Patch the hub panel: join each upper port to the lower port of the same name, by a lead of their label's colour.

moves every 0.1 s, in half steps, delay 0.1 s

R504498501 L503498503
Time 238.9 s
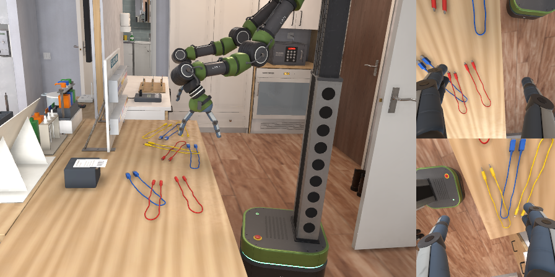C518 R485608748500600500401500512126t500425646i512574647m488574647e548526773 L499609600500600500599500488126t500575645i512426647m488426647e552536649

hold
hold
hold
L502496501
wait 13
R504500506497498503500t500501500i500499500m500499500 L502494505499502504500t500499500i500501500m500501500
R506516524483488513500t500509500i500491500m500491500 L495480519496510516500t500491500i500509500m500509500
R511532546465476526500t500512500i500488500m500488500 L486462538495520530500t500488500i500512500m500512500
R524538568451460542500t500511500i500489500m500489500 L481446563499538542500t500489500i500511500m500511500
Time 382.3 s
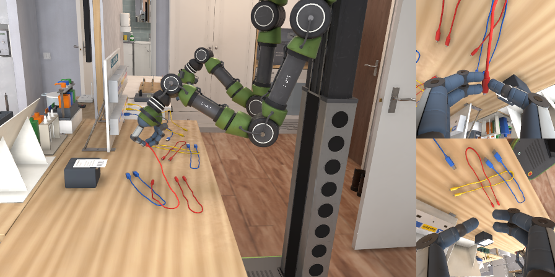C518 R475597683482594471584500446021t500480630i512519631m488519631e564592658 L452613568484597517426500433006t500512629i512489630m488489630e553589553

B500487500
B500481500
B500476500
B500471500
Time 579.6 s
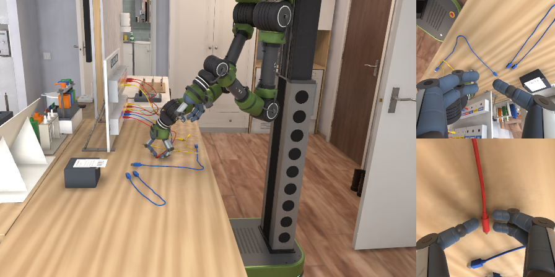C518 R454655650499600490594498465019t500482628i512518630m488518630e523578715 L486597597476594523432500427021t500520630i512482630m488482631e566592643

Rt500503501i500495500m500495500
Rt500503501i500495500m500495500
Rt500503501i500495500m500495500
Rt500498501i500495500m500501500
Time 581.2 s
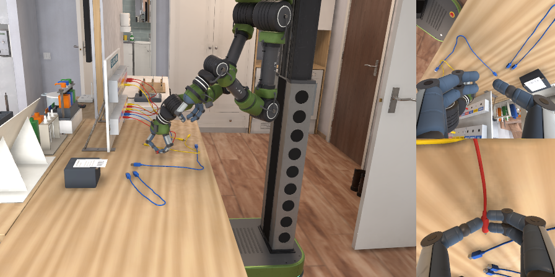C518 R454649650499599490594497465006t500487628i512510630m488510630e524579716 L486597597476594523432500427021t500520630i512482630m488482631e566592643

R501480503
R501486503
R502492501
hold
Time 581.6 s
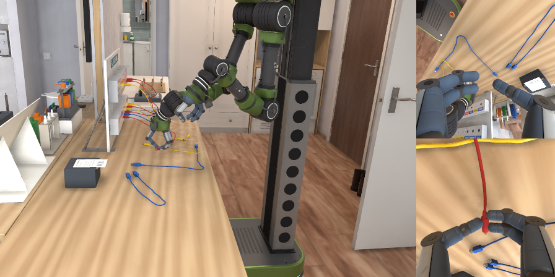C518 R454646650499600490594497465006t500487628i512510630m488510630e525580716 L486597597476594523432500427021t500520630i512482630m488482631e566592643

hold
hold
R507472512500502500500t500505497i500495497m500496498
R512444522500506500500t500508496i500493496m500494497
R516412537500510500500m500493497
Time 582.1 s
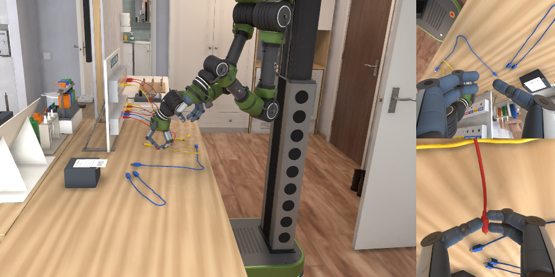C518 R454645650500600490594497465006t500487628i512510630m488510630e525580717 L486597597476594523432500427021t500520630i512482630m488482631e566592643

R518392548502514501500t500508496
R518378560502520501500
R516372570503524499500
R508374585503528499500
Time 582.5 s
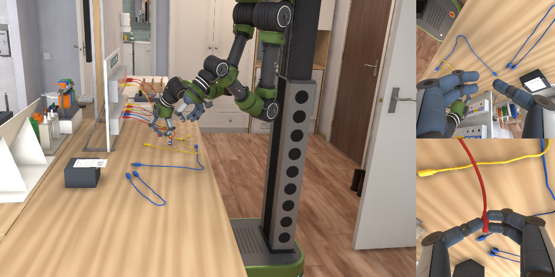C518 R456629656498600490591498459005t500488628i512510630m488510631e528583721 L486597597476594523432500427021t500520630i512482630m488482631e567592643

R501382599504532498500
R493392611504534498500
R487402621503534499500
R481412629501532506500
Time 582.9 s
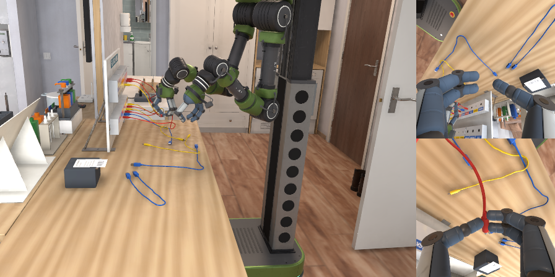C518 R457610670497600492583498445005t500488628i512510630m488510631e528584725 L486597597476594523432500427021t500520630i512482630m488482631e566592643

R476420633501528510500
R471428637500526514500
R467434639499526516500
R462442640502528516500
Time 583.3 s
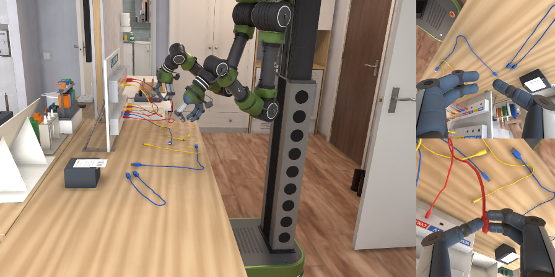C518 R453597690491599492573501432005t500488628i512510630m488510631e528586731 L486597597476594523432500427021t500520630i512482630m488482631e566592643

R457450640503530514500
R452458641505530511500
R447464640506532506500
R442472641505534503500
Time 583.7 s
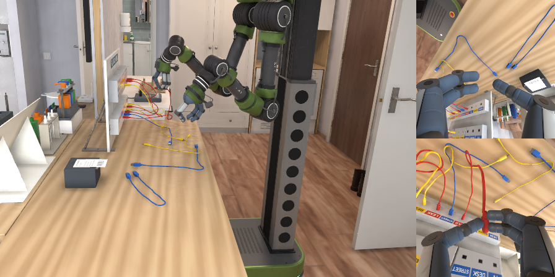C518 R446589712483598495561506421005t500488628i512510630m488510631e526586737 L486597597476594523432500427021t500520630i512482630m488482631e566592643

R436478640503536499500
R428486637501538498500
R421492633499538494500
R409500622498538492500
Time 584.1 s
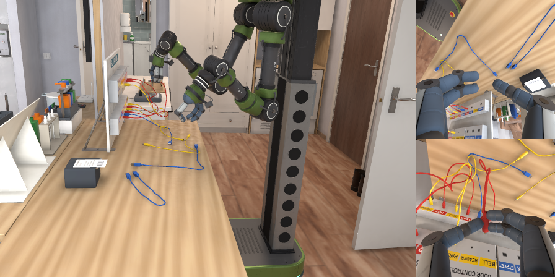C518 R434585737482598500543507410005t500488628i512510630m488510631e515583742 L486597597476594523432500427021t500520630i512482630m488482631e566592643

R401508609496536488500
R397520585497534483500
R400528563496530481500
R418530537497522483500
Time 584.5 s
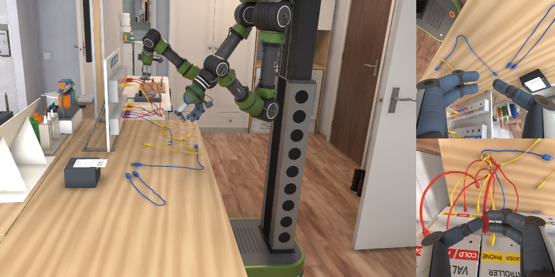C518 R418587753490600500525503403005t500488628i512510630m488510631e500575746 L486597597476594523432500427021t500520630i512482630m488482631e567592643

R439528519498514489500
R462522506
R479512503499504497500
R492506502
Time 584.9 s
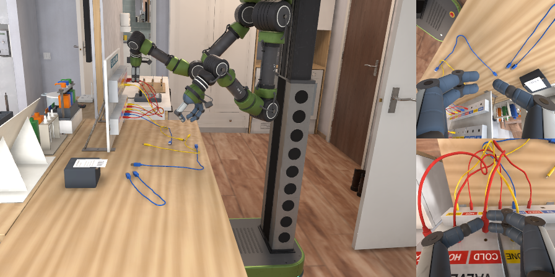C518 R409591757497600500517500402005t500488628i512510630m488510631e493570747 L486597597476594523432500427021t500520630i512482630m488482631e567592643

hold
hold
hold
R496498499499500504500t500509495i500492495m500491495
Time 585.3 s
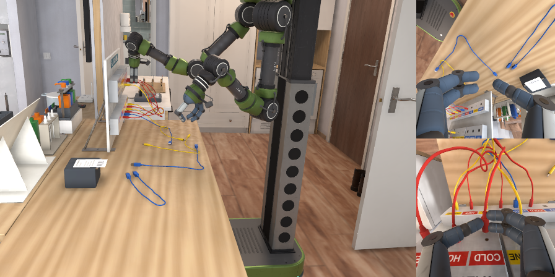C518 R407592757498600500516500401005t500488628i512510630m488510631e492569747 L486597597476594523432500427021t500520630i512482630m488482631e567592643

R491498499498498506500t500512492i500489493m500488493
R488498497497498508500t500513492i500488493
R485498497497498508500t500513492m500488493
R488500497498500506500
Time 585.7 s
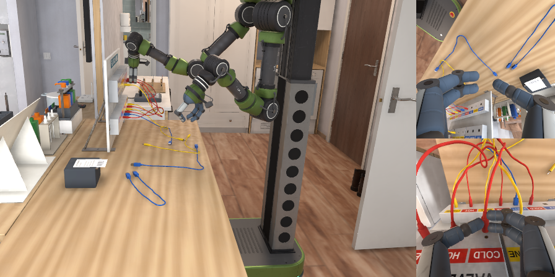C518 R406592757495600499517500401003t500489627i512510630m488509630e492569747 L486597597476594523432500427021t500520630i512482630m488482631e567592643

R489504498
R493506500
R494506498
R496504499
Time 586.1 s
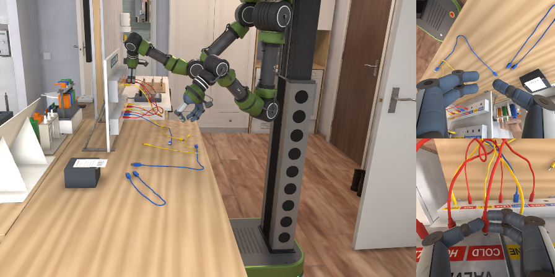C518 R404593756493600498517500401003t500489627i512510630m488510630e491568747 L486597597476594523432500427021t500520630i512482630m488482631e567592643

R497502501
R497500501
R496498499
R493496500
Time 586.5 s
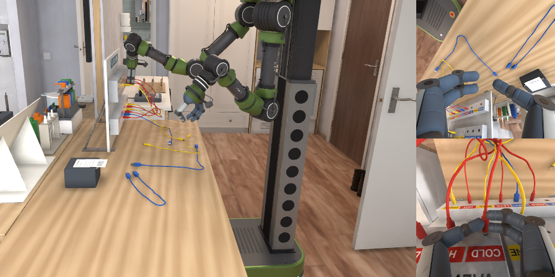C518 R403593756493600498517500401003t500489627i512510630m488510630e491568747 L486596597476594523432500427021t500520630i512482630m488482631e567592643

R491496499
R491496499
hold
hold
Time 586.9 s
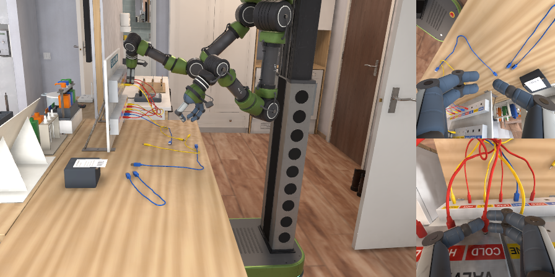C518 R403593756493600498517499401003t500489627i512510630m488510631e490567747 L486596597475594523432500427021t500520630i512482630m488482631e566592643

hold
R499500502
R506500502
R515500503
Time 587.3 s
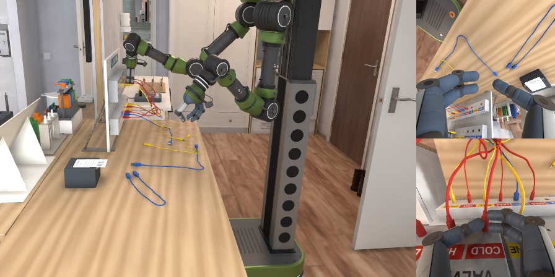C518 R402593756493600498517500401003t500489627i512510630m488510630e490567747 L486596597476594523432500427021t500520630i512482630m488482631e566592643

R524500504
R527500503
R522498503
hold
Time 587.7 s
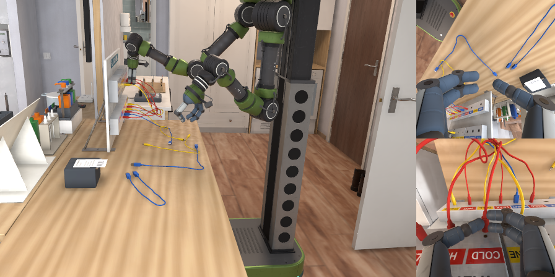C518 R405594756493600498517500401003t500490627i512510631m488510631e492569747 L486597597476594523432500427021t500520630i512482630m488482631e567592643

R506498502
hold
hold
hold
